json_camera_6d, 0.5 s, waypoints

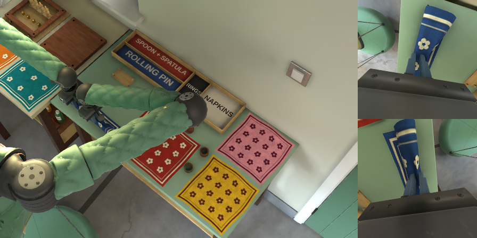R -366 -3 2002, 0 47 88, -64 68 -36, 10. L -458 -72 2038, 0 47 88, 64 -68 36, 11. Base. Camera 1809, 0 -47 -88
{"right": {"position": [-0.366, -0.003, 2.002], "rotation": [0.766, 0.569, -0.299, -0.643, 0.676, -0.360], "gripper": 0.010}, "left": {"position": [-0.458, -0.072, 2.038], "rotation": [-0.766, -0.568, 0.302, 0.643, -0.676, 0.359], "gripper": 0.011}, "base": [0.000, 0.000, 0.000]}

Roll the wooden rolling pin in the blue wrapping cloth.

{"right": {"position": [-0.351, -0.018, 2.013], "rotation": [0.766, 0.568, -0.300, -0.643, 0.676, -0.361], "gripper": 0.011}, "left": {"position": [-0.443, -0.087, 2.049], "rotation": [-0.765, -0.569, 0.301, 0.644, -0.675, 0.361], "gripper": 0.011}, "base": [0.000, 0.000, 0.000]}
